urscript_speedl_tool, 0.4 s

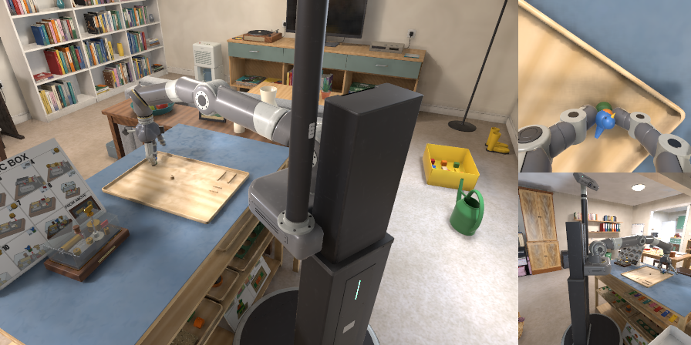R -459 735 1265, 0 100 0, -12 0 99, 14, tips 0 -20 176, 30 120 161, 0 17 178, -30 122 159. Base. Camera 1566, 0 54 84, 100 0 0

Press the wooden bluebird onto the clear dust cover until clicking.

speedl(in_tool([0.000, 0.000, -0.018, 0.00, 0.00, 0.02]), a=5)
rq_move(255)
set_thumb([0.000, 0.012, -0.004])
set_index([0.000, -0.026, 0.020])
set_middle([0.000, -0.012, -0.005])
set_ring([0.000, -0.025, 0.020])
set_base([0.000, 0.000, 0.000])
